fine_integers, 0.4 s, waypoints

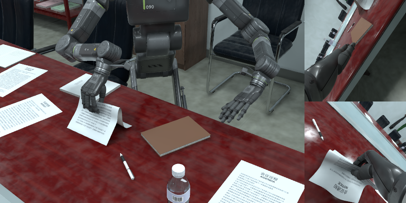R 526 -297 81, 4 -4 -100, 75 -66 6, 0, tips 15 38 125, 21 52 124, 5 53 124, -12 52 120, -32 67 113. L 598 245 21, 30 -6 -95, -40 90 -19, 29, tips 56 -104 74, 27 -143 97, 4 -154 102, -18 -145 98, -40 -121 88. Camera 1675 -189 796, -85 7 -52, 11 99 -4
52620,-29654,8071,28141,12788,383,0,1451,3814,12451,2104,5222,12406,457,5304,12367,-1233,5248,11998,-3205,6656,11305,59772,24456,2074,-6344,27848,-1863,2939,5566,-10413,7394,2727,-14339,9670,431,-15365,10200,-1763,-14494,9770,-3958,-12072,8806

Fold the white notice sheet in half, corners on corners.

53770,-30759,12896,25900,12026,1878,42,1554,4103,12378,2110,5189,12387,462,5186,12316,-1189,5207,11959,-3218,6706,11305,59776,24427,2024,-6345,27849,-1863,2924,5564,-10412,7396,2734,-14351,9610,426,-15362,10204,-1759,-14506,9757,-3977,-12232,8541
